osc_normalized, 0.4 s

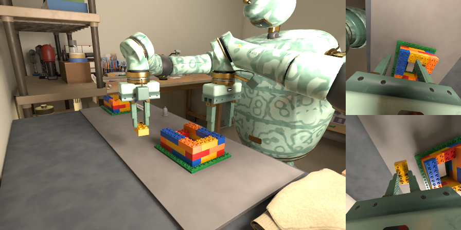R 621 -86 112, 0 0 -100, -99 16 0, 24. L 435 58 113, 0 -1 -100, 100 4 0, 63. Base. Camera 867 460 323, -53 -79 -30, -83 55 0

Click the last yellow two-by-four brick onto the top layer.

[-0.330, 0.044, 0.157, -0.005, 0.005, -0.895, 0.99, -0.060, 0.608, 0.066, 0.000, 0.000, 0.000, -0.46, 0.000, 0.000, 0.000]
